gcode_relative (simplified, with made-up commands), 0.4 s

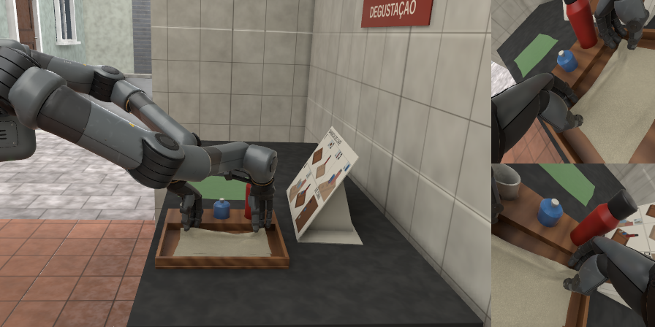R 675 -175 52, -10 -17 -98, 63 75 -20, 27, tips 16 25 124, 25 69 125, 6 69 125, -15 69 121. L 510 -82 52, -10 -18 -98, -78 -60 19, 27, tips 17 -25 124, 26 -69 125, 6 -69 125, -15 -70 121. Base. Camera 7 -1110 577, 53 80 -29, 84 -54 4

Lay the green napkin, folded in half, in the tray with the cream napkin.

T1 G91 G1 X-1.1 Y-0.3 Z54.4 A8.8 B-4.3 C-0.6 S48.2
T1 M100 (thumb) -0.1 -10.8 0.0
T1 M100 (index) 1.5 11.0 0.0
T1 M100 (middle) 0.0 11.3 0.0
T1 M100 (ring) -1.5 10.7 0.1
T2 G91 G1 X2.8 Y2.2 Z62.8 A8.9 B-4.7 C-1.2 S49.0
T2 M100 (thumb) -0.1 11.1 0.0
T2 M100 (index) 1.5 -10.9 0.0
T2 M100 (middle) 0.0 -11.2 0.0
T2 M100 (ring) -1.5 -10.5 0.1
